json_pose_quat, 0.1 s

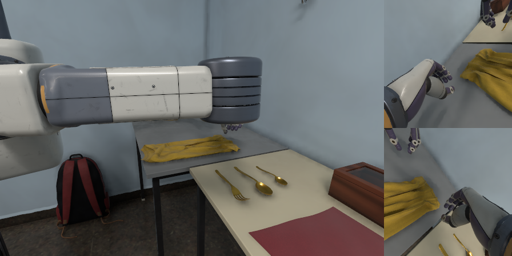R 680 -91 903, 14 3 -99, 96 25 14, 18, tips 15 30 125, 21 62 125, 4 63 125, -13 63 122, -28 65 109. L 747 155 901, 19 -17 -97, -73 63 -26, 16, tips 15 -31 125, 21 -62 125, 4 -62 125, -13 -63 122, -28 -65 109. Camera 144 -613 1142, 54 78 -31, 82 -57 0
{"right": {"position": [0.680, -0.091, 0.903], "rotation": [0.045, 0.610, 0.789, 0.056], "gripper": 0.018, "thumb": [0.015, 0.030, 0.125], "index": [0.021, 0.062, 0.125], "middle": [0.004, 0.063, 0.125], "ring": [-0.013, 0.063, 0.122], "little": [-0.028, 0.065, 0.109]}, "left": {"position": [0.747, 0.155, 0.901], "rotation": [0.052, -0.415, 0.901, -0.118], "gripper": 0.016, "thumb": [0.015, -0.031, 0.125], "index": [0.021, -0.062, 0.125], "middle": [0.004, -0.062, 0.125], "ring": [-0.013, -0.063, 0.122], "little": [-0.028, -0.065, 0.109]}}

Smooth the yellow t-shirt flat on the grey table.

{"right": {"position": [0.679, -0.097, 0.903], "rotation": [0.045, 0.614, 0.786, 0.056], "ring": [-0.013, 0.062, 0.122], "little": [-0.028, 0.064, 0.109]}, "left": {"position": [0.749, 0.147, 0.901], "rotation": [0.052, -0.410, 0.903, -0.119], "little": [-0.027, -0.065, 0.110]}}
